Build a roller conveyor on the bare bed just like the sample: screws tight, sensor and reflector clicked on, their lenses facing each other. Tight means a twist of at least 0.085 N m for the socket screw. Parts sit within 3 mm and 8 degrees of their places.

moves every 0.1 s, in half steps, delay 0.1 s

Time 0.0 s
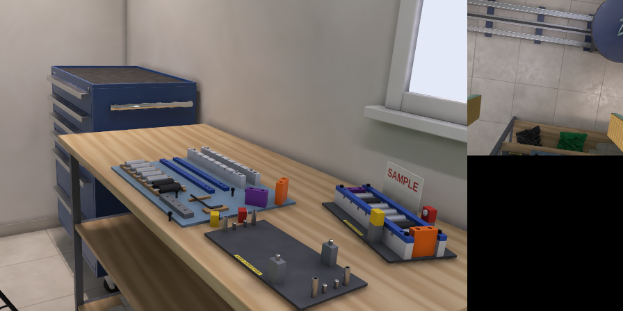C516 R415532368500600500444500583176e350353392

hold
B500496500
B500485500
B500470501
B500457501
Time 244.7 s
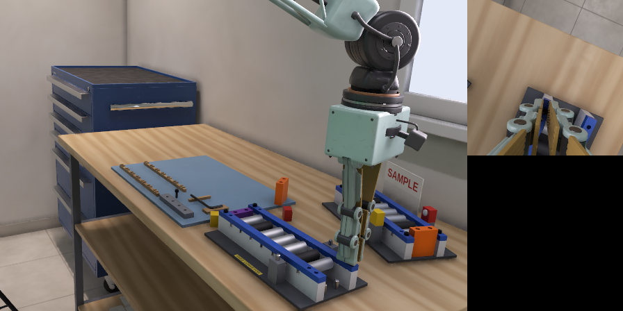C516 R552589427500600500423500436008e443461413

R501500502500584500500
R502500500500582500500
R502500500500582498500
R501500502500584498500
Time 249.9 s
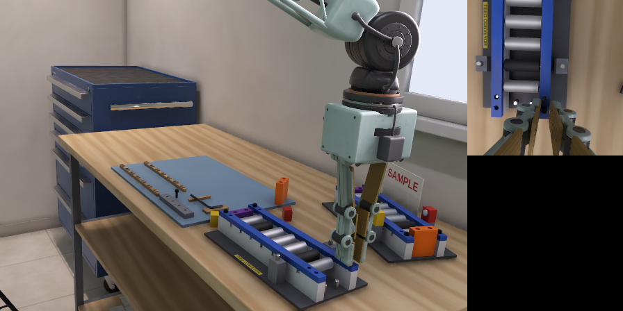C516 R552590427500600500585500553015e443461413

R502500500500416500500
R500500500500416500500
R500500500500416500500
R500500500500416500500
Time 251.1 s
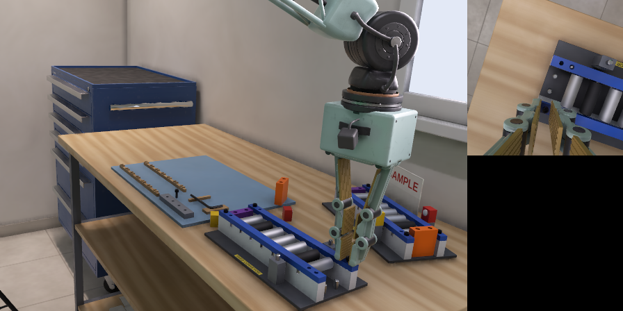C516 R552590427500600500424500565015e443460413

R500500500500416500500
R500500500500416500500
R500500500500416500500
R500500500500416500500
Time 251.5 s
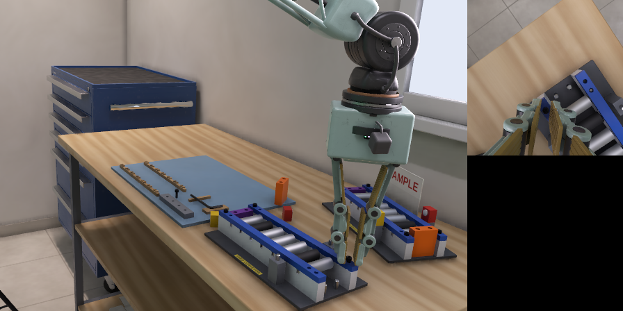C516 R552590427500600500400500509015e443460413

R500500500500416500500
R500500500500416500500
R500500500500416500500
R500500500500416500500
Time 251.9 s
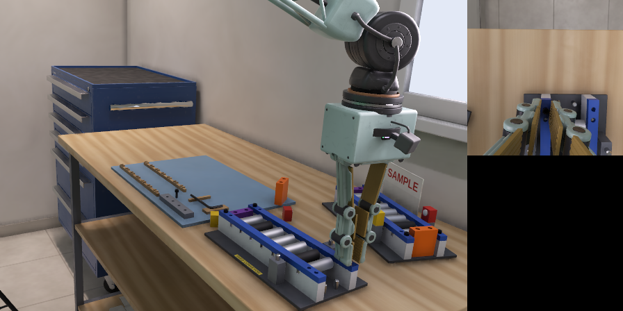C516 R552590427500600500418500442015e443461413

R500500500500416500500
R500498500500416500500
R500500500500416500500
R500500500500426500485
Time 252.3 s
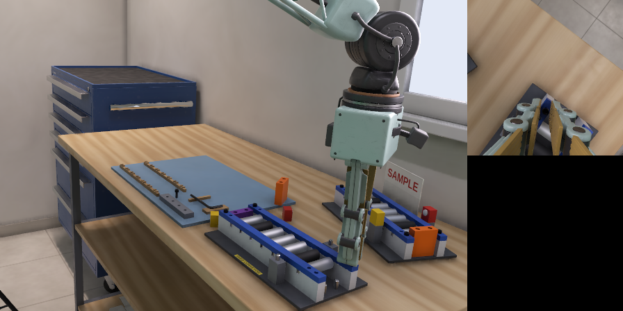C516 R552589427500600500468500405015e443461413

R500500500500458500500
hold
R500500500500500500500
R500500500500510500500
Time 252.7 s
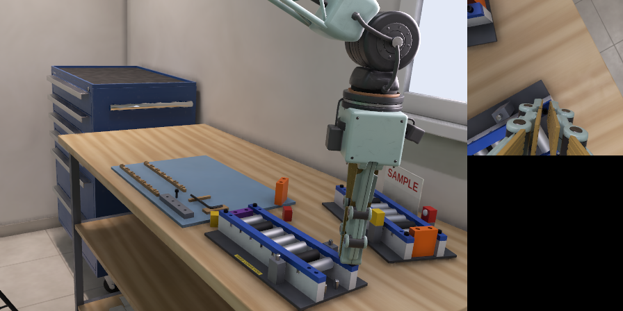C516 R552590427500600500494500400009e443461413

R500500500500542500500
R500500500500570500500
R500500500500582500500
R500500500500584500500
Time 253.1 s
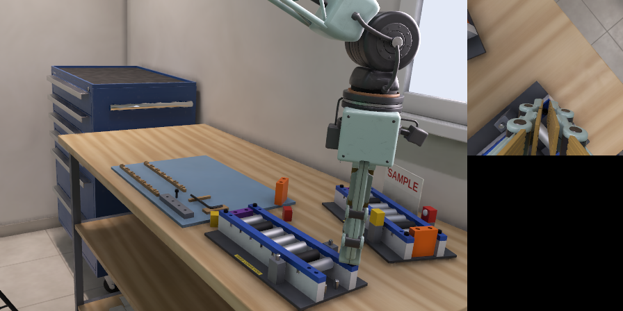C516 R552590427500600500460500408009e443461413

R500500500500584500500
R501500502500582500500
R501500502500582500500
R501500502500582500500
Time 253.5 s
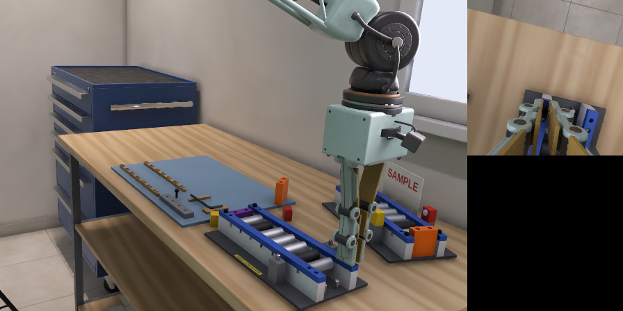C516 R552590427500600500414500449008e443461413

R502500500500582498500
R502500500500584498500
R501500502500584500500
R501500502500582500500
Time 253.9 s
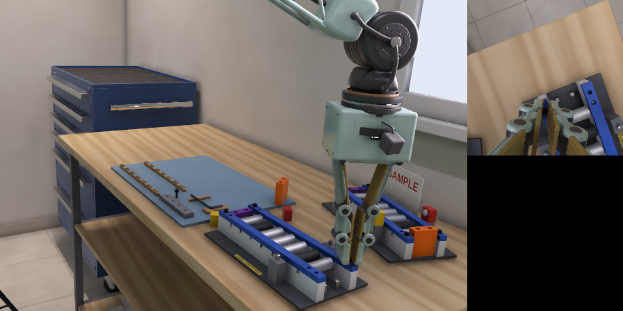C516 R552590427500600500400500508008e443460413

R501500502500582500500
R502500500500582498500
R504500501500582500500
R504500501500584500500
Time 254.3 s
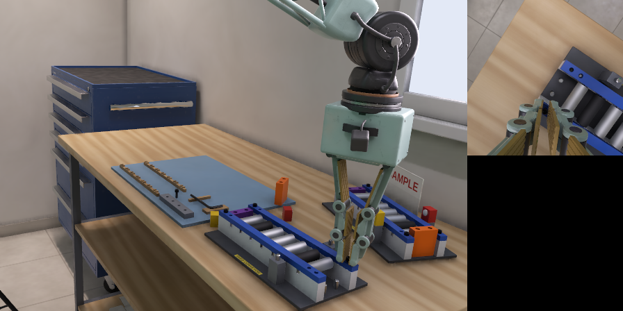C516 R551590427500600499418500558008e443460413

R504500501500584498500
R504500501501582496500
R504500501500582498500
R504500501502584500500
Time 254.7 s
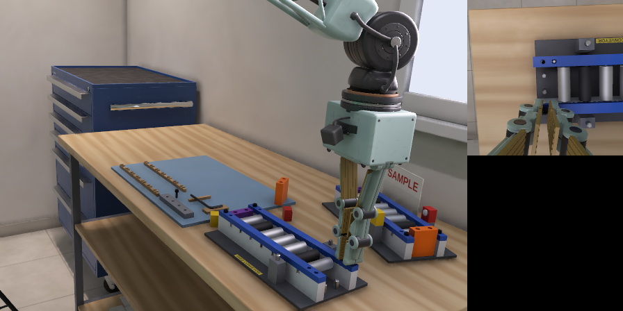C516 R551590427500600500474501597008e443460413

R502500500500584500500
R502500500500582498500
R502500500500582498500
R502500500500584500500
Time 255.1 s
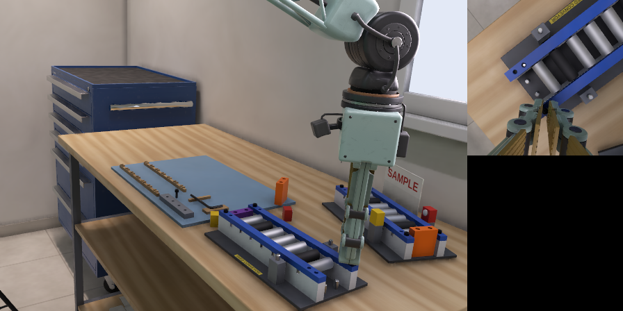C516 R551590427500600500535500594008e443460413

R502500500500584500500
R502500500500582500500
R502500500500582498500
R502500500500582498500
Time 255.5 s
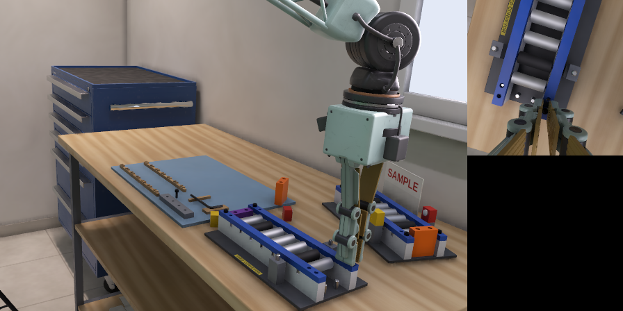C516 R552590427499600500583501556008e443461413

R502500500500584498500
R502500500500584498500
R502500500500582500500
R502500500500582500500
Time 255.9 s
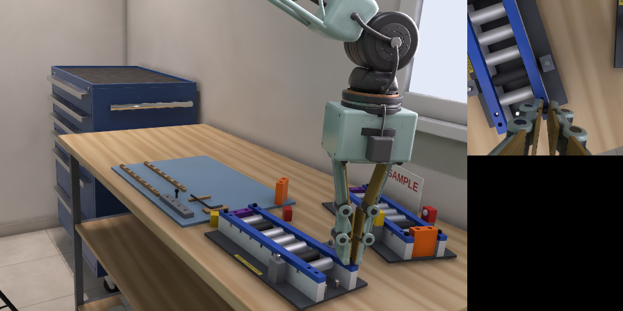C516 R552590427500600500600500498008e443461413

R502500500500584500500
R502500500500584498500
R502500500500582500500
R502500500500582500500
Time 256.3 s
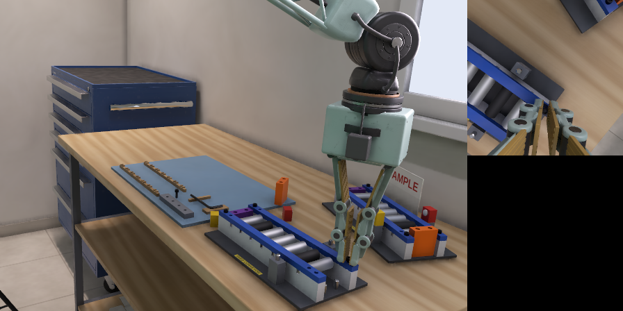C516 R552590427500600500580500440008e443461413

R502500500500582500500
R500500500500572498500
R502500500500546498500
R502500500500522500510
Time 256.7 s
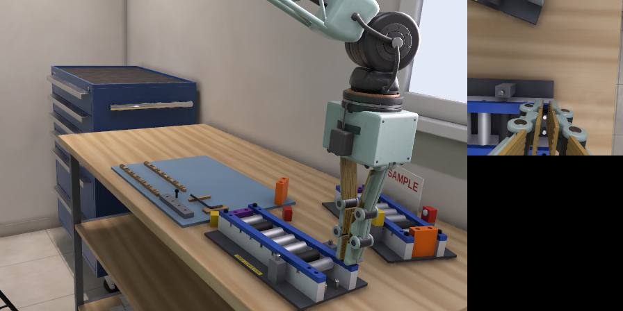C516 R552590427500600500537500407008e443460413

R502500500500508502507
hold
hold
hold
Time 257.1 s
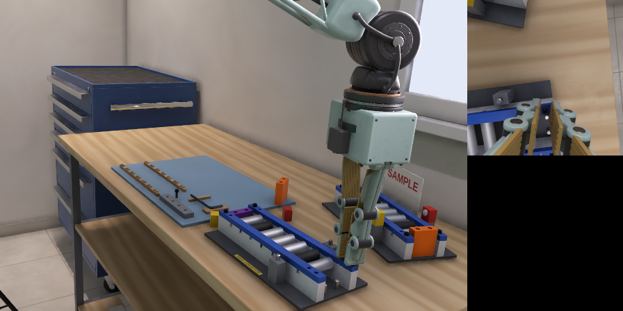C516 R552590427499600500531500405015e444462413

hold
hold
hold
R500500500500466500500
R500500500500430500500
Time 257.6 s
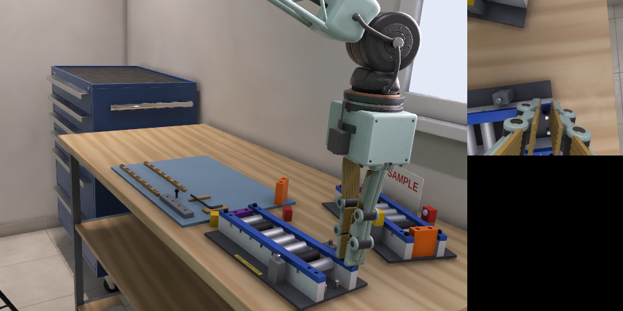C516 R552590427500600500534500406015e443461413

R500500500500416500500
R500500500500416500500
R500500500500416500500
R500500500500414500500
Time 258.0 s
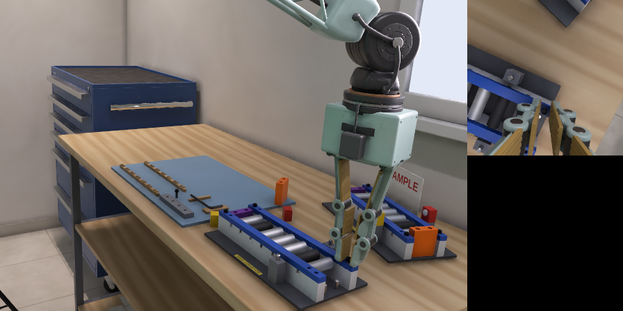C516 R552590427500600500582500442015e443461413

R500500500500414500500
R500500500500416500500
R498500500500416500500
R500500500500416500500
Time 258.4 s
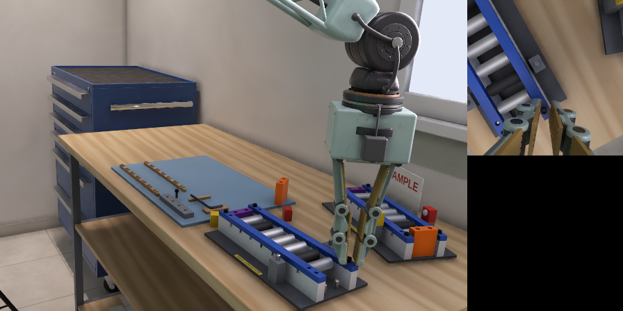C516 R552590427500600500600500509015e443461413

R500500500500416500500
R500500500500416500500
R500500500500416500500
R500500500500418500500
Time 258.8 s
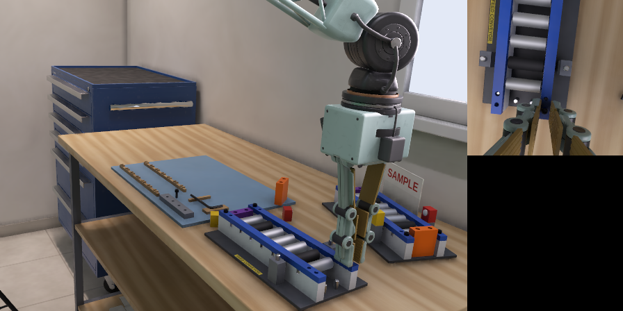C516 R552590427500600500575500566015e443460413

R500502500500416500500
R500500500500416500500
R500498498500416500500
R500500500500416500500
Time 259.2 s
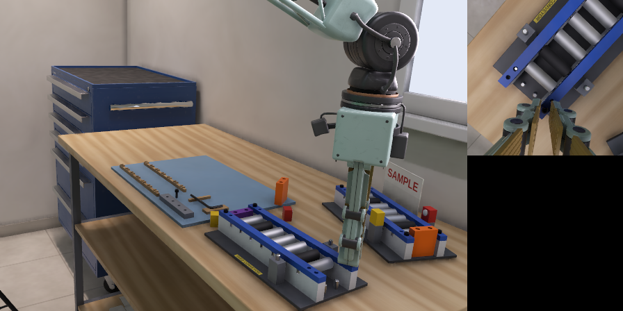C516 R552590427500600500523500597015e443460413

R500500500500416500500
R500500500500416500500
R500500500500416500500
R500502500500416500500
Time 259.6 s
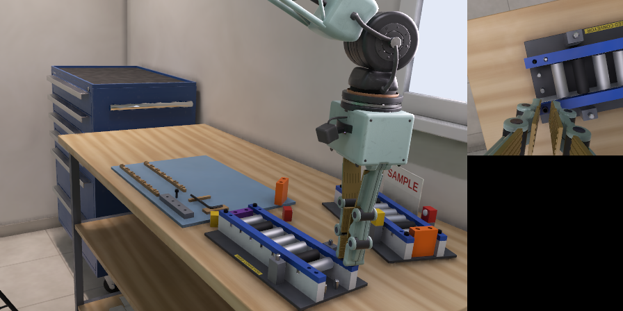C516 R552590427500600500461500592015e443460413

R500500500500416500500
R500500500500416500500
R500500500500418500500
R500500500500416500500
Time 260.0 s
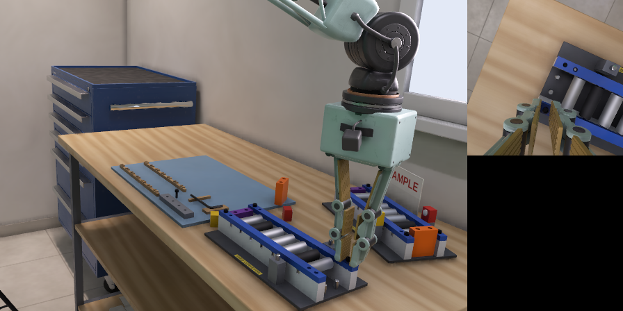C516 R552590427500600500415500553015e443460413

R500500500500416500500
R500498500500416500500
R500500500500416500500
R500502500500416500500
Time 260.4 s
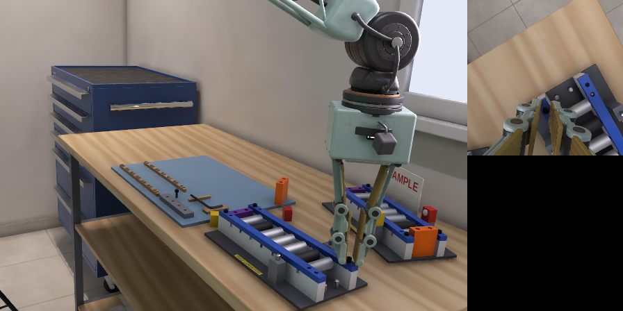C516 R552590427500600500400500493015e443461412

R500500500500416500500
R500498500500416500500
R500500500500416500500
R500500500500416500500
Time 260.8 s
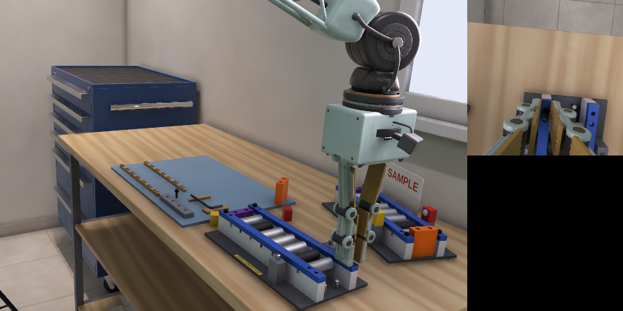C516 R552590427500600500423500436015e443461413

R500500500500416500500
R500500500500416500500
R500500500500418500500
R500500500500428500485
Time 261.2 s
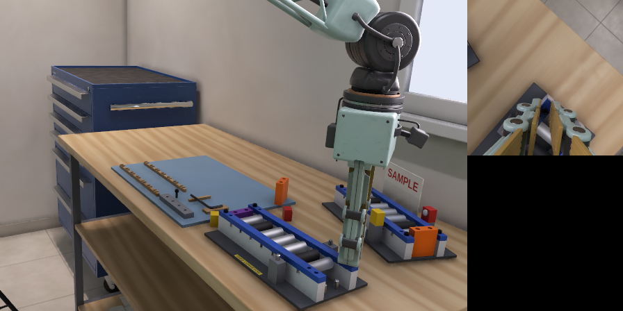C516 R552590427500600500475500403015e443461413

R500500500500458500500
R500500500500486500500
hold
hold
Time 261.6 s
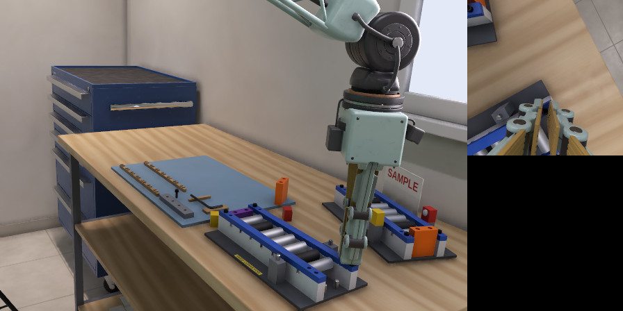C516 R552590427500600500494500400008e443461413

hold
R500500500500510500500
R500500500500542500500
R500500500500570500500
R500500500500582500500
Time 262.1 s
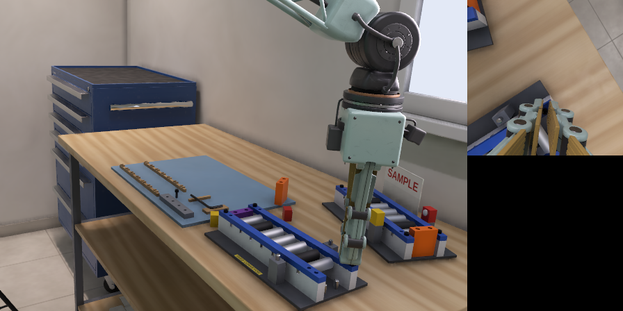C516 R552590427500600500481500402008e443461413

R500500500500582500500
R500500500500582500500
R500500502500584500500
R500500502500584500500
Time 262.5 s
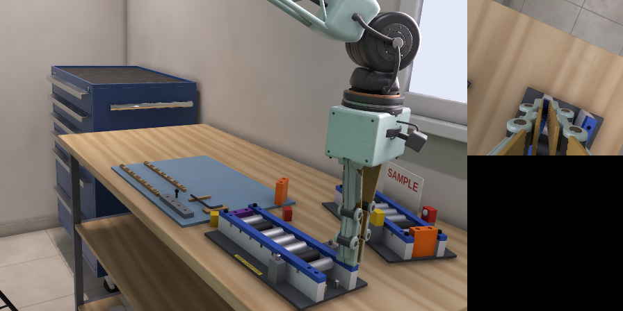C516 R552590427500600500428500430008e443461413

R501500502500582500500
R501500502500582500500
R501500502500584500500
R501500502500584498500
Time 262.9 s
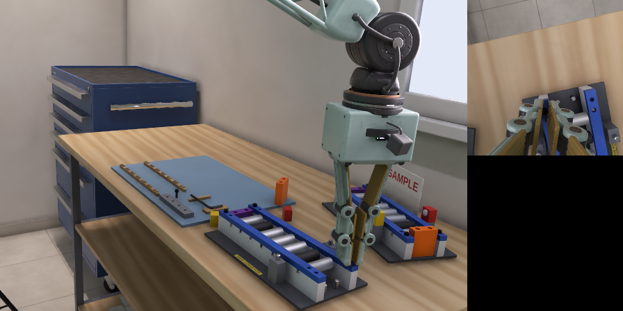C516 R552590427499600500401499485008e443461413

R501500502500582498500
R501500502500582500500
R503500503500582500500
R503500503500582500500
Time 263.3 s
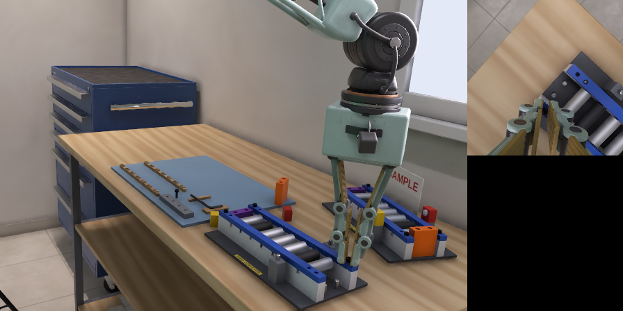C516 R551590427499600500414500552008e443461413

R504500501500582498500
R504500501500584498500
R504500501500584498500
R504500501500584498500
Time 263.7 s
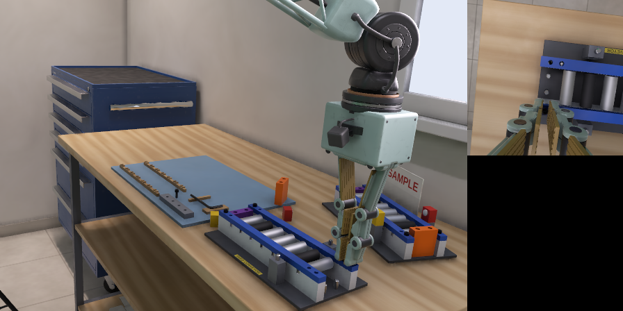C516 R551590427500600499460500592008e443461413

R504500501500582498500
R504500501500582498500
R504500501500582498500
R504500501500584498500
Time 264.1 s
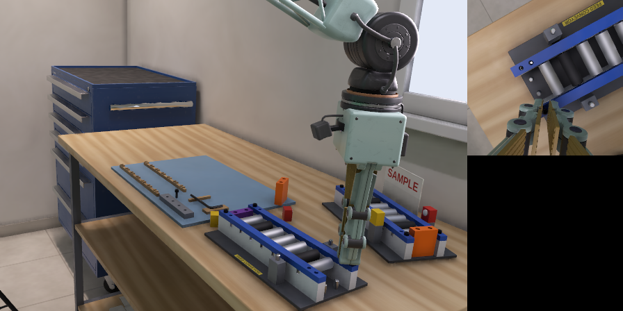C516 R551590427500600500520500598008e443460413

R504500499500584500500
R504500499500582500500
R504500499500582498500
R502500499501584496500
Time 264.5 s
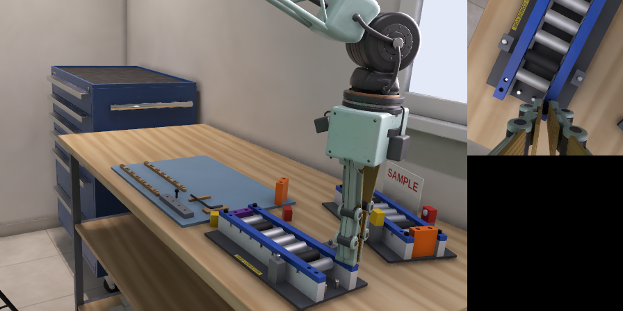C516 R551590427499600500573501568008e443462413

R502500499500584498500
R502500499500582500500
R502500499500582500500
R502500499500582500500
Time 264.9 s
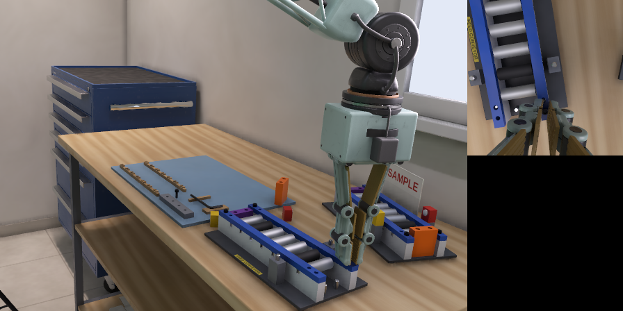C516 R552590427500600500599500513008e443461413

R502500499500584500500
R502500499498584500500
R502500499498582500500
R500500498500582500500
